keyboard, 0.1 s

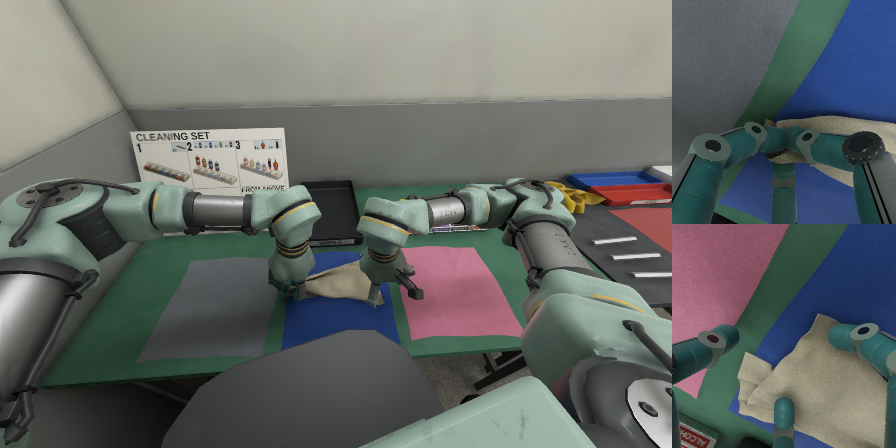R 110 479 300, 13 98 14, -99 14 -6, 75, tips 0 -46 146, 39 23 146, -40 23 146. L -105 474 281, -14 99 -1, 43 7 90, 0, tips 0 8 143, 5 -3 142, -8 -5 142. Base. Head -17 43. Camera 503, 0 68 73, 100 0 0

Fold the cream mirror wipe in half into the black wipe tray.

R> a1 f1 k2 z3 L> z13
